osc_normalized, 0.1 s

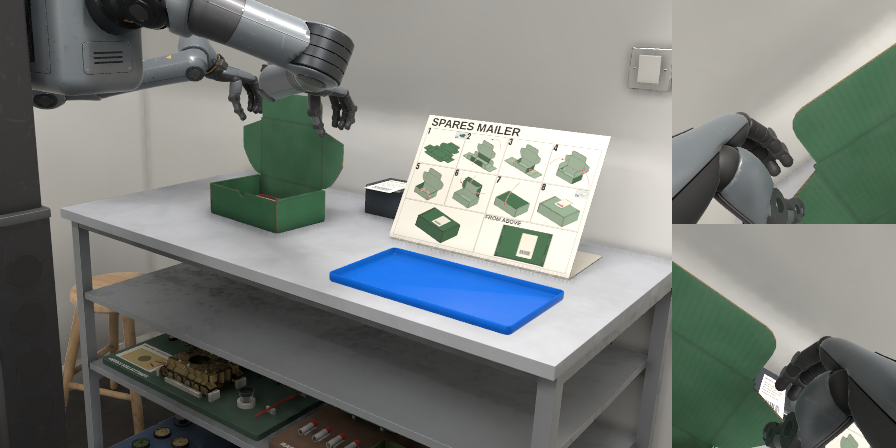R 623 -143 1037, 26 5 -97, 96 -8 25, 35, tips 17 21 123, 26 73 124, 6 73 125, -15 73 121. L 648 146 1039, 25 -9 -96, -97 4 -25, 35, tips 17 -22 123, 26 -73 125, 6 -73 124, -15 -73 121. Base. Camera -716 -1286 1307, 74 62 -28, 65 -76 2

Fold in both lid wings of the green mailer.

[0.023, -0.002, -0.069, 0.000, 0.000, 0.000, 0.32, 0.000, 0.013, 0.000, -0.001, -0.016, -0.003, 0.000, -0.020, 0.000, 0.001, -0.021, 0.000, 0.006, 0.006, -0.076, 0.000, 0.000, 0.000, 0.31, 0.001, -0.014, 0.000, 0.001, 0.016, 0.001, 0.000, 0.014, 0.000, 0.000, 0.018, 0.000, 0.000, 0.000, 0.000]
